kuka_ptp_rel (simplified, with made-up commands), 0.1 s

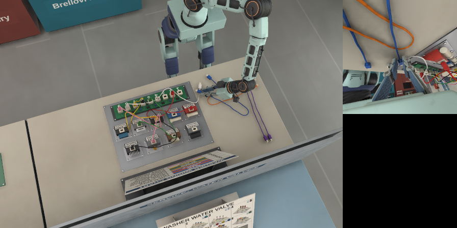R joints -32 56 -32 100 -1 59 136, 412 -69 28, -41 -49 -77, 77 -64 0, 17. Torso joints 392. Base. Camera 1022 -540 1550, -33 15 -93, 34 94 3

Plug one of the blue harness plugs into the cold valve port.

GRIP(24.6)
